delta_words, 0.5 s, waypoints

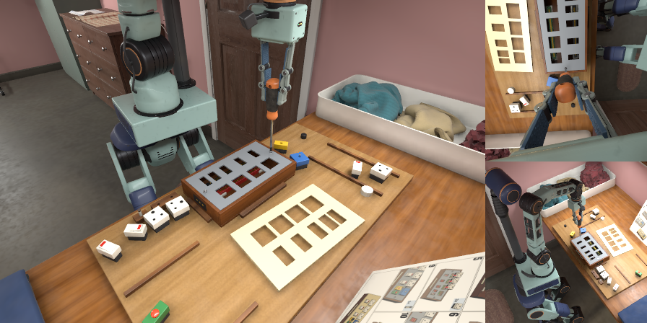R 71 261 601, 0 100 0, -81 0 58, 30. Base. Camera 1278, -1 61 79, 100 1 0

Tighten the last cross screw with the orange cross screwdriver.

R right 1 up 4 away 1 cw 29 close 9 B500500500
